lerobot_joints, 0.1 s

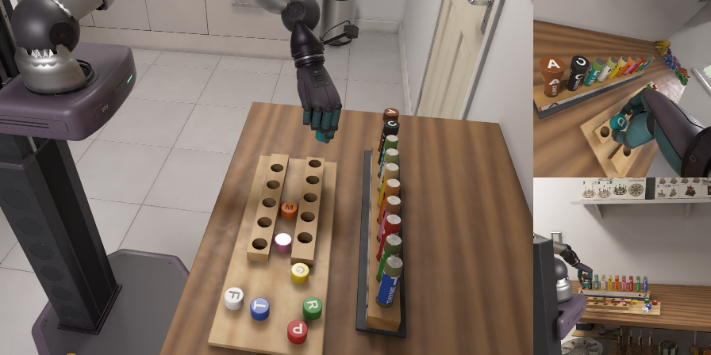R joints -60 68 -67 94 35 41 55, 585 52 122, -1 0 -100, 49 -87 0, 16, tips 15 24 124, 15 66 126, 6 44 69, -10 41 61, -21 40 55. Torso joints 775. Base. Camera 613 -753 685, -14 74 -65, 98 18 -1
{"j1.pos": -59.7, "j2.pos": 67.6, "j3.pos": -67.3, "j4.pos": 93.9, "j5.pos": 35.0, "j6.pos": 41.1, "j7.pos": 55.2, "grip.pos": 16, "thumb_x.pos": 15.2, "thumb_y.pos": 24.2, "thumb_z.pos": 124.5, "index_x.pos": 14.7, "index_y.pos": 66.3, "index_z.pos": 126.1, "middle_x.pos": 6.5, "middle_y.pos": 43.6, "middle_z.pos": 68.7, "ring_x.pos": -9.6, "ring_y.pos": 41.3, "ring_z.pos": 60.6, "little_x.pos": -20.9, "little_y.pos": 40.3, "little_z.pos": 55.0, "t1.pos": 775.3, "forward.pos": 0.0, "left.pos": 0.0, "turn_left.pos": 0.0}

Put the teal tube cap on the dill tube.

{"j1.pos": -54.7, "j2.pos": 61.5, "j3.pos": -64.8, "j4.pos": 91.0, "j5.pos": 32.9, "j6.pos": 36.4, "j7.pos": 43.2, "grip.pos": 1, "thumb_x.pos": 15.4, "thumb_y.pos": 30.4, "thumb_z.pos": 123.6, "index_x.pos": 15.3, "index_y.pos": 60.6, "index_z.pos": 124.9, "middle_x.pos": 6.4, "middle_y.pos": 43.5, "middle_z.pos": 68.6, "ring_x.pos": -9.7, "ring_y.pos": 41.4, "ring_z.pos": 60.5, "little_x.pos": -20.6, "little_y.pos": 40.3, "little_z.pos": 55.0, "t1.pos": 775.3, "forward.pos": 0.1, "left.pos": 0.0, "turn_left.pos": 0.0}
